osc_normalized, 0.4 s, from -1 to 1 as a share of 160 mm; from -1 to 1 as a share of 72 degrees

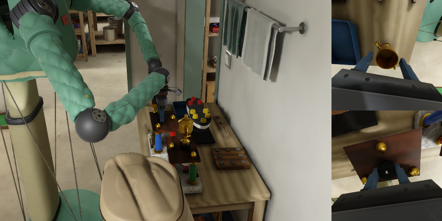R 588 -179 190, 0 1 -100, 10 -100 -1, 45. L 562 215 101, 0 0 -100, -100 8 0, 74. Base. Camera 549 -1619 980, 4 88 -46, 100 -4 0

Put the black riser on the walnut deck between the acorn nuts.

[-0.001, -0.001, -0.002, 0.000, 0.000, 0.000, 0.36, 0.000, 0.002, -0.036, 0.000, 0.000, 0.000, -0.35, 0.000, 0.000, 0.000]
